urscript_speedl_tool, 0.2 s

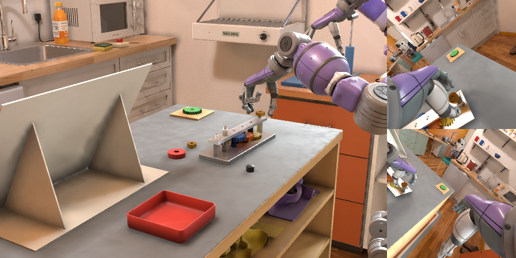R 402 274 1619, 0 100 0, -94 0 34, 96, tips 15 -12 123, 21 106 124, 4 106 125, -13 107 122. L 188 408 1426, 0 100 0, 82 0 -57, 49, tips 15 -15 124, 24 -79 125, 7 -79 125, -10 -40 66. Base. Camera 489, 0 31 95, 100 1 0

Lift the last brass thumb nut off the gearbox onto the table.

speedl(in_tool([0.000, 0.000, 0.000, 0.00, 0.00, 0.00]), a=5) # right
rq_move(0) # right
set_thumb([0.000, 0.000, 0.000]) # right
set_index([0.000, 0.000, 0.000]) # right
set_middle([0.000, 0.000, 0.000]) # right
set_ring([0.000, 0.000, 0.000]) # right
speedl(in_tool([0.003, 0.003, 0.000, 0.00, 0.00, 0.00]), a=5) # left
rq_move(146) # left
set_thumb([0.001, -0.012, 0.000]) # left
set_index([0.000, 0.016, 0.000]) # left
set_middle([0.000, 0.016, 0.000]) # left
set_ring([0.000, 0.000, 0.000]) # left
set_base([0.000, 0.000, 0.00])
